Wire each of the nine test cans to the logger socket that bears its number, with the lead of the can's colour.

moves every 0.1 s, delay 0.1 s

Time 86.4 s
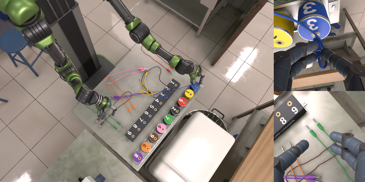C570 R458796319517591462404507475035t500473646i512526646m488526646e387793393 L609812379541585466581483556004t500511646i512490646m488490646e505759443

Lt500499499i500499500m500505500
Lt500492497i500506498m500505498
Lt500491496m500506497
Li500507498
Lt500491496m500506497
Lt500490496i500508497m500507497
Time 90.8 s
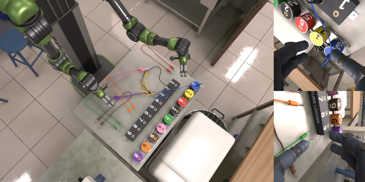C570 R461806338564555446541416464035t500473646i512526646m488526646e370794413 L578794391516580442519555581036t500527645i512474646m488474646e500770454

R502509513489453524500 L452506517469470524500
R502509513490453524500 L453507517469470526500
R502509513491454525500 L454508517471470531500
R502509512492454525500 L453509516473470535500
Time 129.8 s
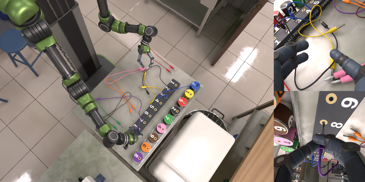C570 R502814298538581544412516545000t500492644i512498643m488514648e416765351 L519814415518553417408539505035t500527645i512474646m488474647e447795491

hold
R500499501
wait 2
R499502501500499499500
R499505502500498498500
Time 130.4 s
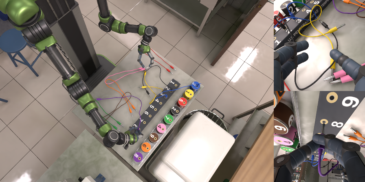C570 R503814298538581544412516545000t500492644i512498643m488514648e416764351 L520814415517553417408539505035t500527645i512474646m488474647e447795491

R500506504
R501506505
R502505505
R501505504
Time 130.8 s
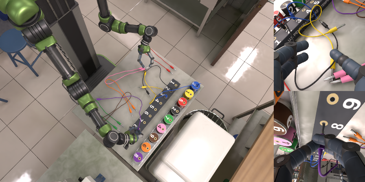C570 R503816298538581545412518543000t500492644i512498643m488514648e416764351 L520814415518553417408539505035t500527645i512474646m488474647e447795491

R501505502m500486494
R500506501
R499505501
R499505501
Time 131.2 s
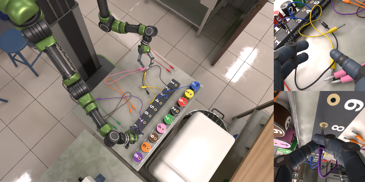C570 R504818299538581545412518543000t500492644i512498643m488514648e416764351 L520814415518553417408539505035t500527645i512474646m488474647e447795491

R499504500499500500500
R499504500
R499504501
R499505501
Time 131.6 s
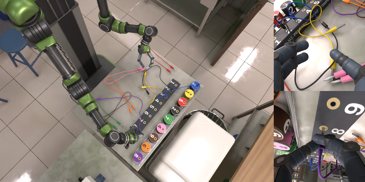C570 R503820299538581545412518543000t500492644i512498643m488514648e417764351 L520814415518553417408539505035t500527645i512474646m488474647e447795491

R499507501t500511495i500497499m500484494
R499508501t500513494i500496498m500483493
R499508501t500515492i500494497m500481492
Rt500516491i500492496m500482492
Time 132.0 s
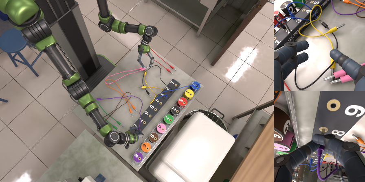C570 R503821299538581545412518543000t500493643i512498643m488512647e417763351 L519814415518553417408539505035t500527645i512474646m488474647e447794491

Rt500516490i500489494m500484493
Rt500516491m500485493
Ri500488493m500485493
hold
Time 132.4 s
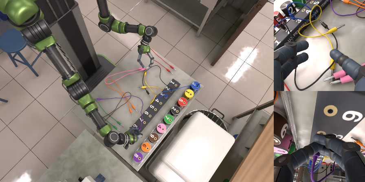C570 R502823299538581545412518543000t500498641i512499643m488505644e417763351 L519814414517553417408539505035t500527645i512474646m488474647e447795491

hold
R500500501t500512493i500491495m500488494
R499500501t500501499i500502500m500497499
Rt500488503i500514502m500508501
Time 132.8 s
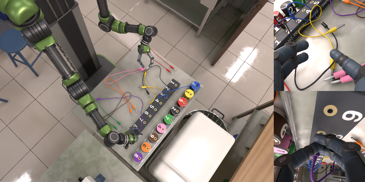C570 R502823299538581545411518543000t500498641i512499643m488505644e417763351 L519814415518553417408539505035t500527645i512474646m488474647e447795491

R500499501t500483504i500518503m500513503
R503496504m500514503
R506492506
R505492506m500503501
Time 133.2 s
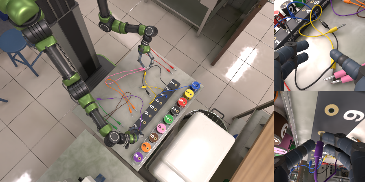C570 R503822299538581545412518543016t500483645i512515646m488517647e416764351 L520814415518553417408539505035t500527645i512474646m488474647e447795491

hold
hold
Rm500499499
hold
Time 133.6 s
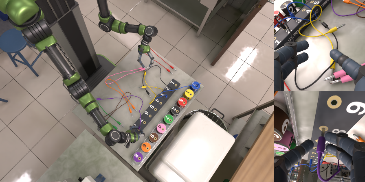C570 R504821300538581544412518543019t500481645i512517646m488518647e417765352 L520814415518553417408539505035t500527645i512474646m488474647e447795491

hold
R498498502t500504500i500495500m500495500
R497498502m500496500
Rt500504500m500496500
R498499502t500504500i500495500m500495500
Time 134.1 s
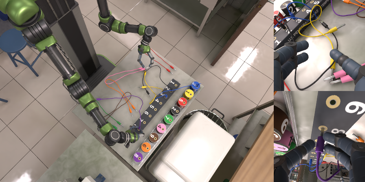C570 R504821300538581545412518543012t500484645i512514647m488514646e416765352 L520814415517553417408539505035t500527645i512474646m488474647e447795491

Rt500504500i500495500
R499499501t500504500i500495500m500495500
R499499500t500499500i500495500m500501500
R498500499i500495500
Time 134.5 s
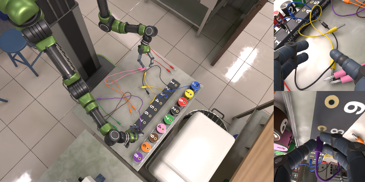C570 R504821301538581545412518543006t500487646i512509647m488512647e416765353 L520814415518553417408539505035t500527645i512474646m488474647e447795491

R498500499t500505498i500497499m500495498
Rt500515493i500491495m500487495
Rt500522489i500486492m500481492
Rt500516492i500490494m500486494
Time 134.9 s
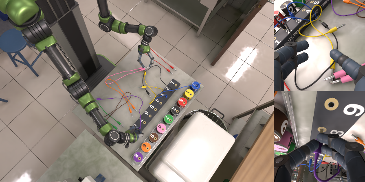C570 R503821300538581544412518543000t500492643i512503644m488509646e416765352 L520814415517553417408539505035t500527645i512474646m488474647e447795491

R499499501t500508497i500498499m500491496
Rt500506498i500501500m500491497
Rt500503499i500499500m500496499
R499500501t500500499i500499500m500499500
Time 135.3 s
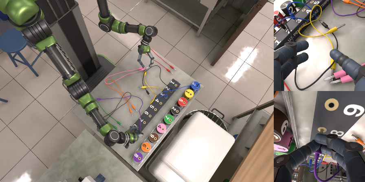C570 R503821300538581544412518543000t500493643i512502644m488509646e416765352 L520814415518553417408539505035t500527645i512474646m488474647e447795491

Rt500499500i500500499m500502500
Rt500497500i500502500m500503500 L500500501
R501499502t500496500i500503500m500504500
R502497503t500493501i500510501m500506500
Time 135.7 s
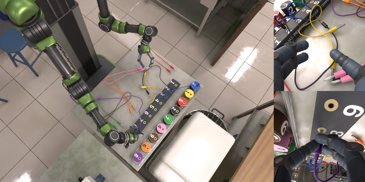C570 R503821300538581545412518543000t500491643i512502643m488511646e416765352 L520814415517553417408539505035t500527645i512474646m488474647e447795491

R502496504t500494501i500512502
R501497503t500494502i500511502m500504500
Ri500508502
Rt500497501
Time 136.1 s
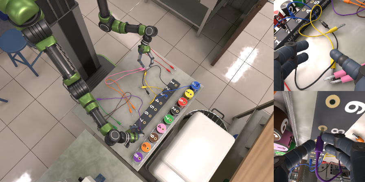C570 R504821301538581545412518543014t500484645i512513645m488516646e416765352 L520814415518553417408539505035t500527645i512474646m488474647e447795491

Ri500503501
hold
Rt500504500i500497500m500496500
Ri500496500
Rt500504500m500495500
Rt500504500i500496500m500495500
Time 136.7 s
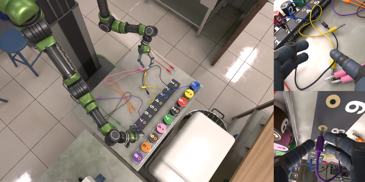C570 R504821301538581545412518543013t500484645i512515646m488515646e416765352 L520814415518553417408539505035t500527645i512474646m488474647e447795491

Rt500504500i500496500m500495500
Rt500504500i500496500m500495500
Rt500499500i500496500m500500499
Ri500496500m500500499
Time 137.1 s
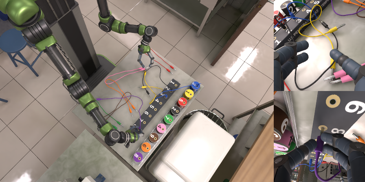C570 R504821300538581545412518543007t500487646i512511646m488512647e416765352 L520814415518553417408539505035t500527645i512474646m488474647e447795491

Ri500496500
Ri500495500
Rt500509497i500495498m500493498
Rt500515493i500492495m500489495
